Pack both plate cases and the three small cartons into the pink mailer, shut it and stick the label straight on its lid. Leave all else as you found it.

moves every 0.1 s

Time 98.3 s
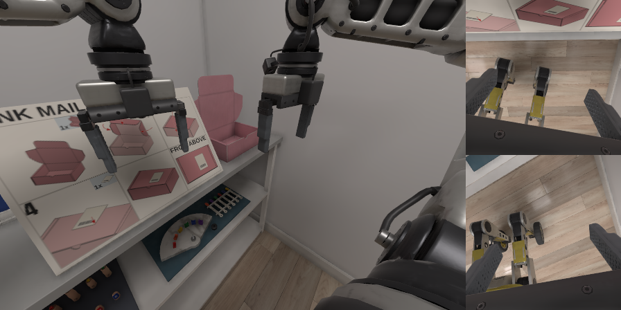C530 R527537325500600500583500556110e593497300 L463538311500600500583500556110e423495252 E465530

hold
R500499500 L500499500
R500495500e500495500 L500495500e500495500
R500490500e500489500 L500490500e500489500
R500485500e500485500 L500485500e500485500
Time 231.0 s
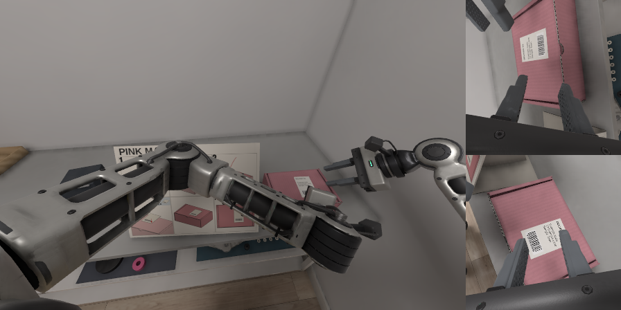C542 R573594328440572535515468593039e611577240 L551598308531567568473574439040e472558306 E510542

hold
hold
hold
hold
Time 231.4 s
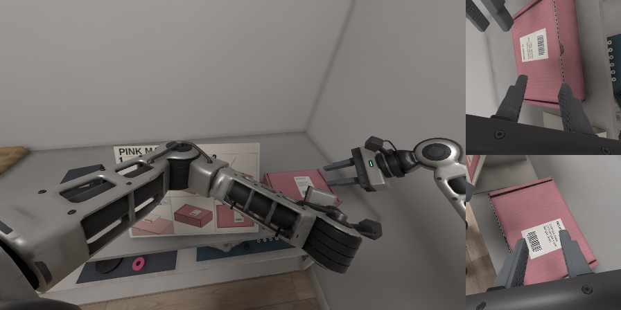C542 R573594328440572535515468593039e611577240 L552598308531567568473574439040e472558306 E510542

hold
hold
hold
hold
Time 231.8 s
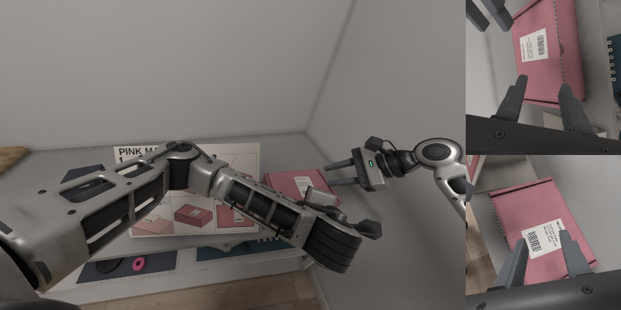C542 R573594328440572535515468593039e611577240 L552598308531567568473574439040e472558306 E510542

done
